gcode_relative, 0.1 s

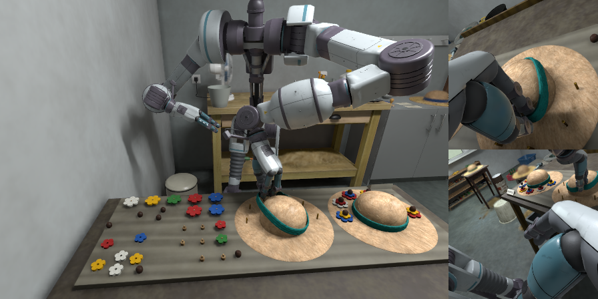R 222 -175 202, -69 37 -62, 51 86 -4, 119, tips 21 -14 152, 30 130 154, 6 130 155. L 521 159 85, -1 0 -100, -63 -78 0, 0, tips 21 -47 154, 34 -65 156, 9 -65 155. Base. Camera 1189 247 541, -86 -30 -41, -32 95 -1

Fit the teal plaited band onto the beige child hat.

T2 M100 (thumb) -0.2 7.0 1.5
T2 M100 (index) 1.2 -8.7 2.0
T2 M100 (middle) 0.4 -6.1 1.3
